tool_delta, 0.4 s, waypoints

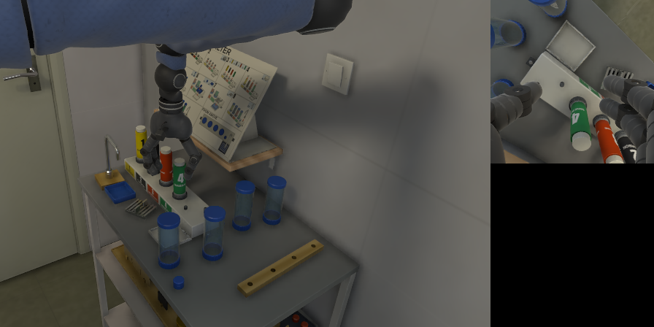R -150 605 967, 0 100 1, -96 0 27, 71, tips 0 -48 177, 15 46 178, -15 45 178. Base. Camera 814, 4 51 86, 100 -8 0

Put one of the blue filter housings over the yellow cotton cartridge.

R603460512500500449501t500500500i500500500m500500500 B500500500
